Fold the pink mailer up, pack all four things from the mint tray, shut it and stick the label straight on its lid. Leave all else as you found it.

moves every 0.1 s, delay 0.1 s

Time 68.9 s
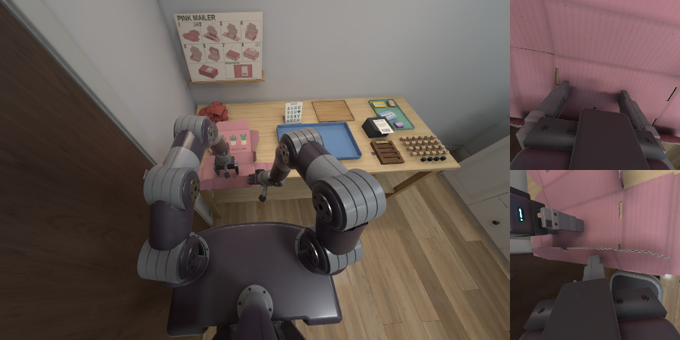C559 R489699351448579533585546526000e526588315 L460706366500600505600500508093e456588329

R500503505
R501495496
R501487486
R501486477
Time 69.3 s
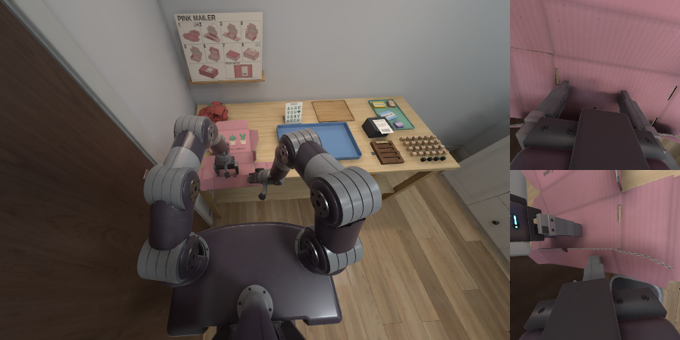C559 R489698350448578534585546526000e526585313 L460706366499600505600500508093e457588329

R501489473e499486486
R502497471e498493489
R507504472500500499500
R523509478501501498500
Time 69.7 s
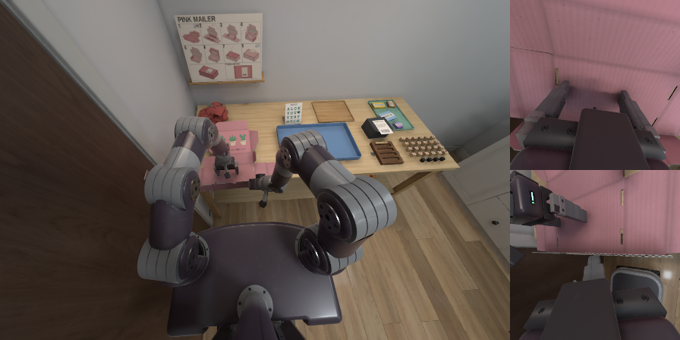C559 R491696339448578534585545526000e526583307 L459708366499600505600500508093e456590329

R539510486501501498500
R546516492495500500500
R543520496490499501500
R527514498492499501500
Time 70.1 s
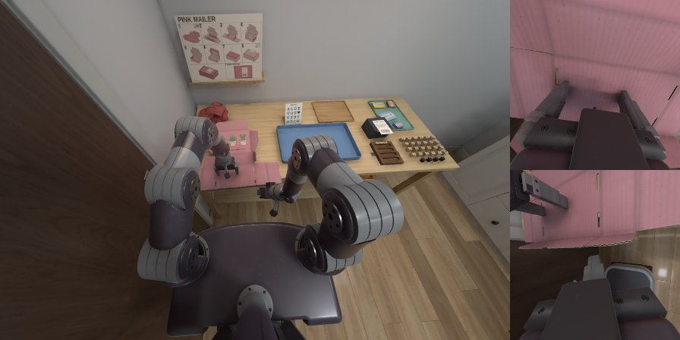C559 R507702334449580531586546524000e539588313 L459708366499600505600500508093e456590329

R510505499
R501500499
hold
hold
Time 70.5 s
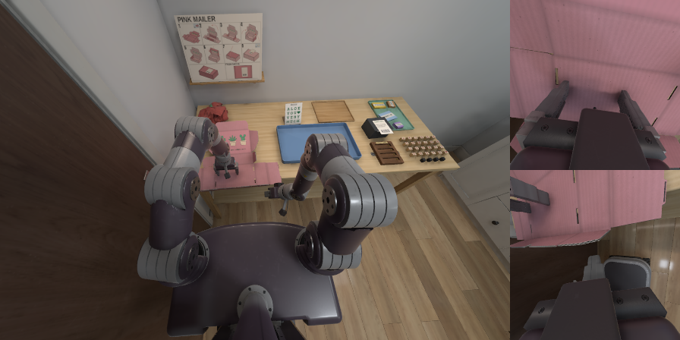C559 R511704333448581527585547522000e542589314 L459708366499600505600500508093e456590329

hold
hold
R499500501
hold
hold
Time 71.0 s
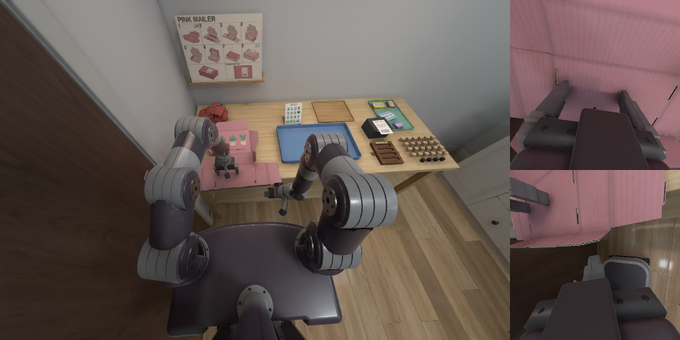C559 R511705334448581527585547522000e541589314 L459708366499600505600500508093e456590329

hold
R503496516500498500500
R506493532500496500500
R503490538500496500500
R496489537500497500500
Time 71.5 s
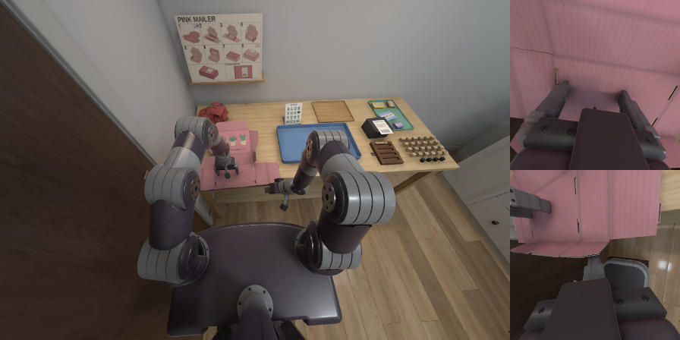C559 R513703342447581525584547525000e543587318 L459708366499600505600500508093e456589329

R484488532500498500500
R472488525
R465491514
R462495505
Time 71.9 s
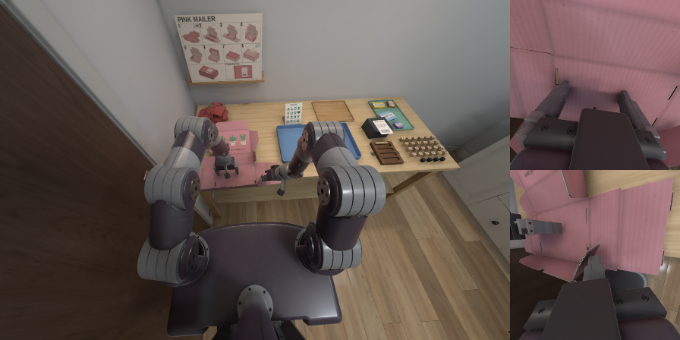C559 R504698355447581523584547527000e536585321 L459708365499600505600500508093e456589329

R468499496
R475502489
R480504485
R482504485
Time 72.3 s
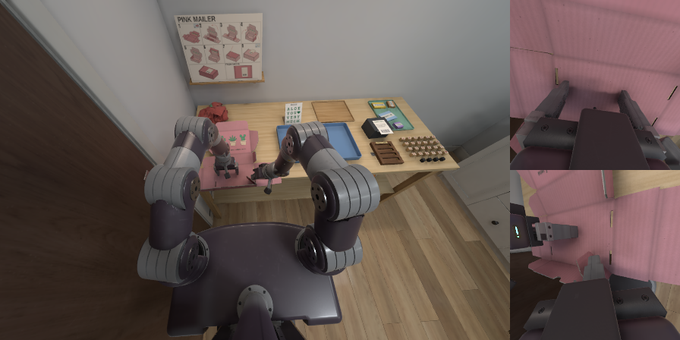C559 R492699352447582524584547527000e527586318 L459708365499600505600500508093e456590329

R489503490
R497501497
R508497507
R517494514
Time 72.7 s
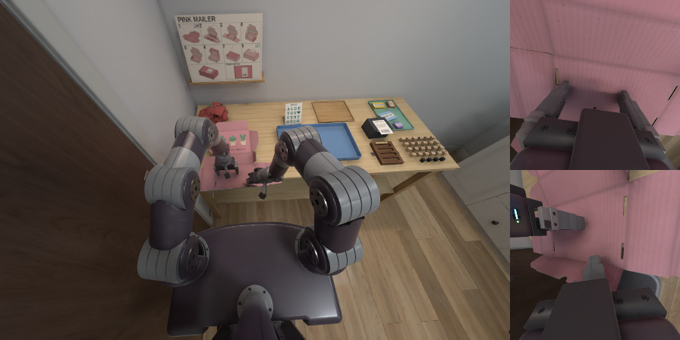C559 R489700350447581524584547527000e527586317 L460708366499600505600500508093e457590329

R523494514
R525496511
R526498507
R529500503501500499500
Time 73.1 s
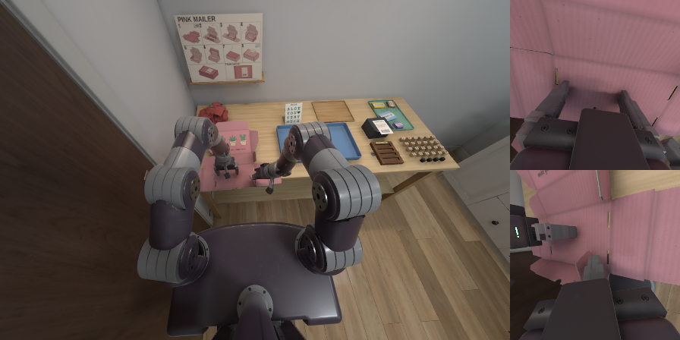C559 R498697355446581524584547527000e534585320 L459708365499600505600500508093e456589329

R540503502503501498500
R551505502505502497500
R557507500505501499500
R558509496503499502500
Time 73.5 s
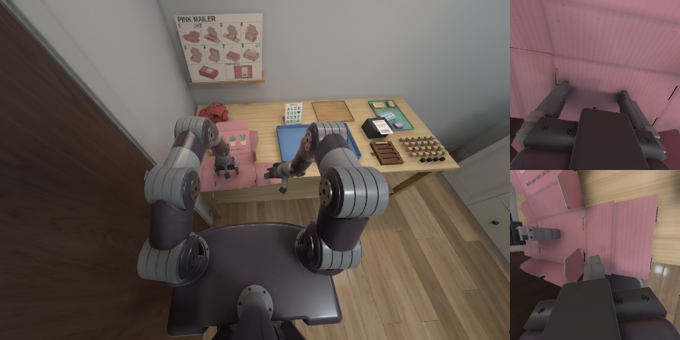C559 R517699356448581528585544529000e549587320 L459708365499600505600500508093e456590329

R558510493502497506500
R554509492501496508500
R534506494500497505500
R511502497500499502500
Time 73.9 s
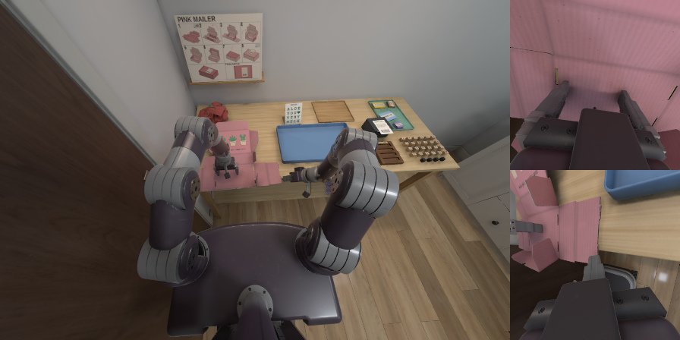C559 R540703354439574528579552533000e568594320 L459708365499600505600500508093e456589329

hold
hold
hold
hold
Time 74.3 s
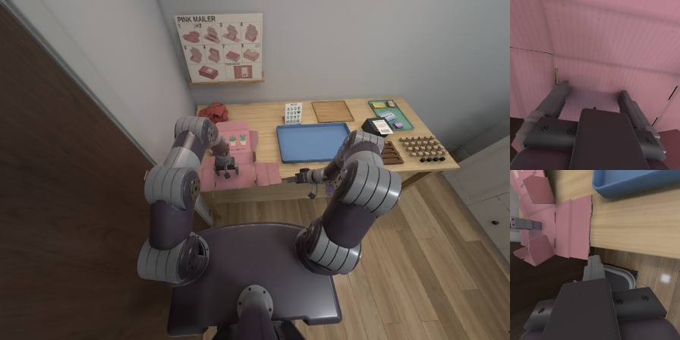C559 R541703354439574528578552534000e569594320 L459708365499600505600500508093e456589329

R498517501e504514512 Le500506500
R496534501
R493540501499500500500
R489535500
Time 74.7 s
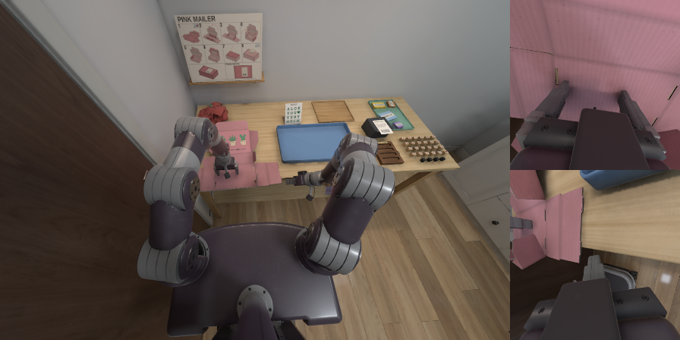C559 R540714354438574527578553534000e570604324 L459708365499600505600500508093e456589329

R480522498
R475506497501501499500
R482485498
R492468499
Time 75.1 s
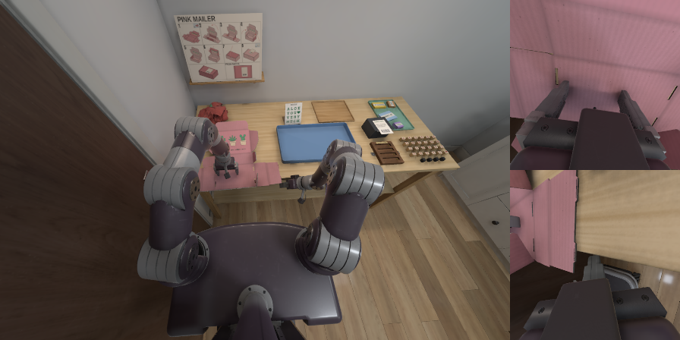C559 R532718353439574527579552533000e564607325 L459708365499600505600500508093e456589329

R495459499501500500500
R493457499
R486458499
R479460498
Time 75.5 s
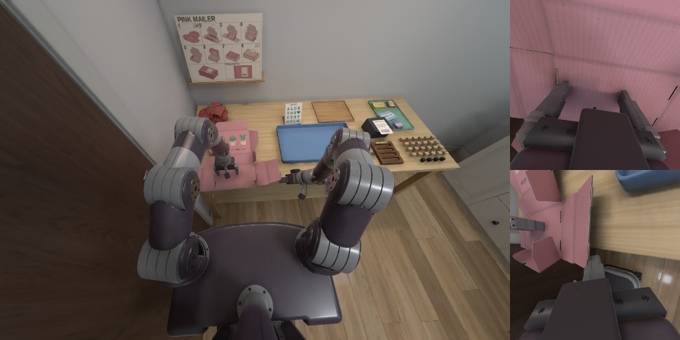C559 R529700353440575528579551533000e560590321 L459708366499600505600500508093e456590329

R469467497
R461477496
R459489495
R460500495
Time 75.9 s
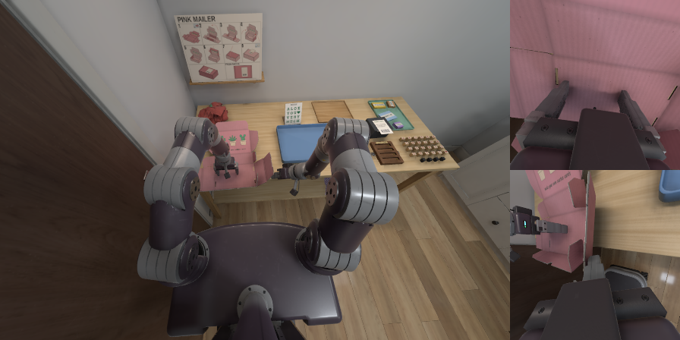C559 R515690352440575528579551533000e548580318 L459708366499600505600500508093e456590329

R465506496
R473507497e481507504 Le500506500
R484505497
R496501499
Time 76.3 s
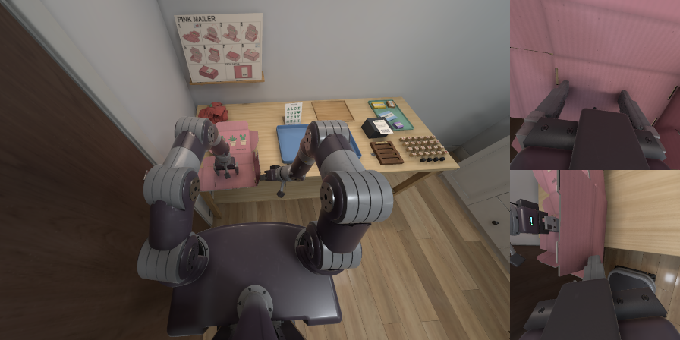C559 R503693350439574528579552533000e540582318 L459708365499600505600500508093e456590329

R513499501
R527498502
R536498503
R540498505
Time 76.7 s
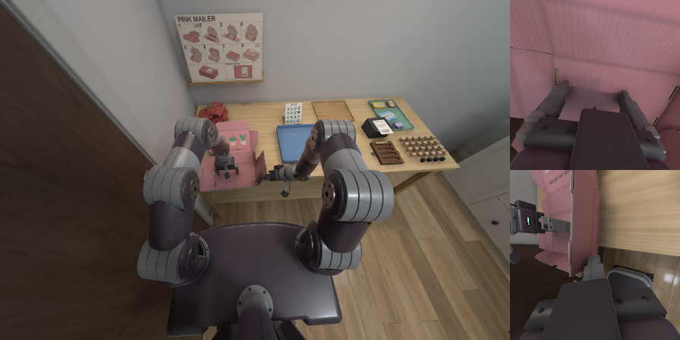C559 R513692351439574528579552534000e548582319 L459708366500600505600500508093e456590329

R539495508
R535490510
R524478517501501499500
R514467525502502498510
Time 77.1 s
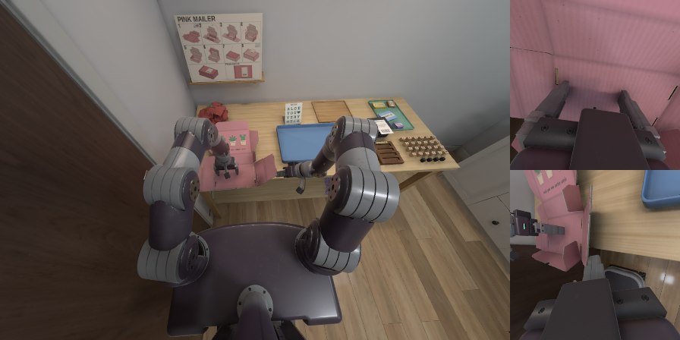C559 R527687356439574529579552534000e557579319 L459708365499600505600500508093e456590329

R508465530500502496508
R506471531497502493515
R505484530494503490500
R503495528492504489518
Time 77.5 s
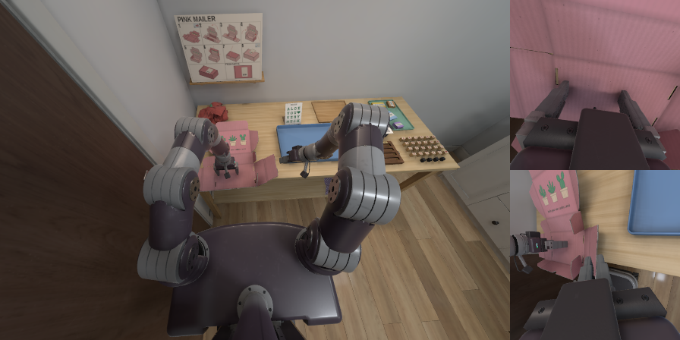C559 R531676369448581528585545529017e554569319 L459708366499600505600500508093e456590329

R501500526491505488500
R500502525490504487512
R500502524490503487500
R501502523491503488500
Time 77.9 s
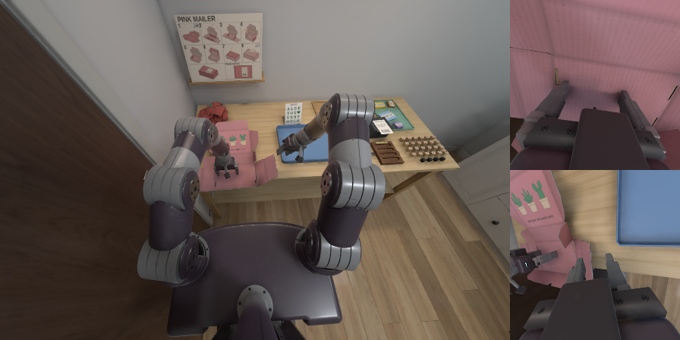C559 R531677381465592517593532519040e548570327 L459708365499600505600500508093e456590328

R501501514495503492500
hold
R500500499500500499500
R500500499
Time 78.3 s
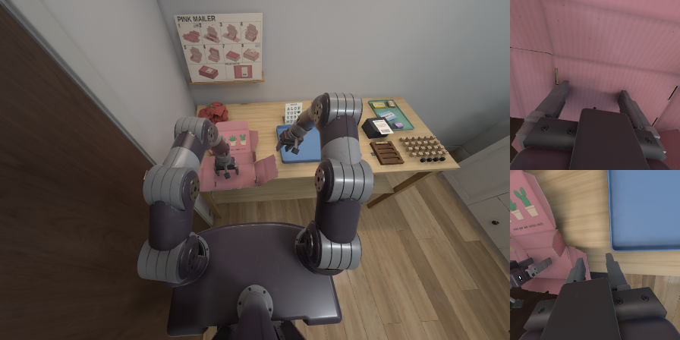C559 R531677384472595514595526515040e546571329 L459708365499600505600500508093e456590328

hold
hold
L501508496
L504508496
L508508496
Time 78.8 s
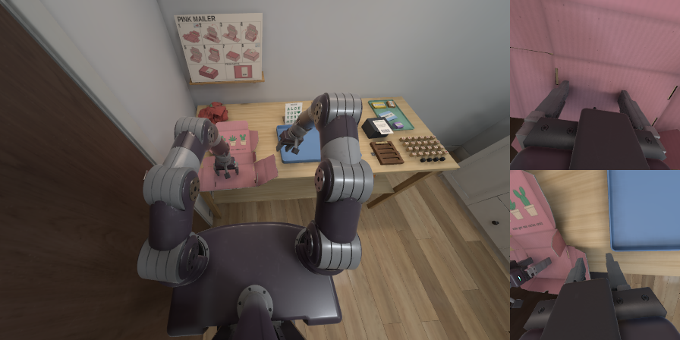C559 R532677384472595514595525516040e546572329 L460708365499600505600500508093e457590328

L512508497
L516508498500501500500
L518508499
L518507499500501500500
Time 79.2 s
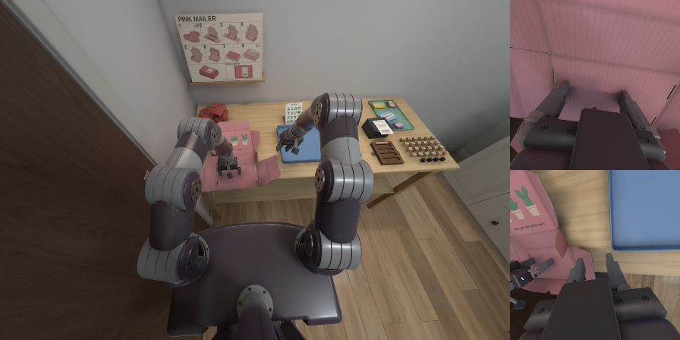C559 R532677384472595514595525516040e546572329 L465708365500600505600500507094e461590328

L519507500
L519507500
L519507499
L518507499500501500500
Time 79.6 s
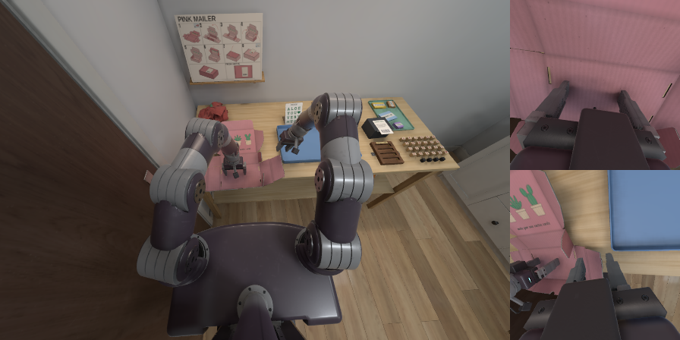C559 R532677384472595514595525516040e546572329 L472708366500600504600500506093e465591328

L518507501
L500499500500500500500
hold
hold
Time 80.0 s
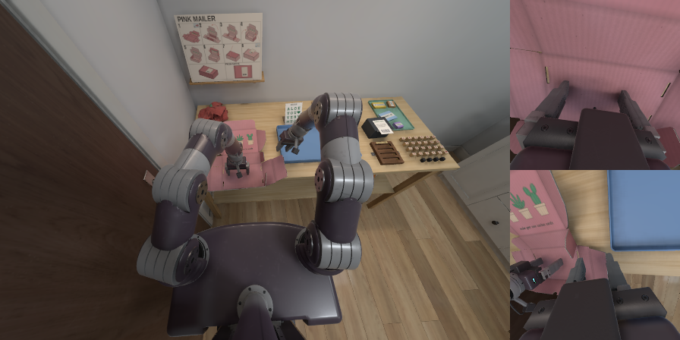C559 R532677384472595514595526515040e546571329 L474707366500600504600500506094e466591327

hold
hold
L495495498501499500500
L490492498501498500500
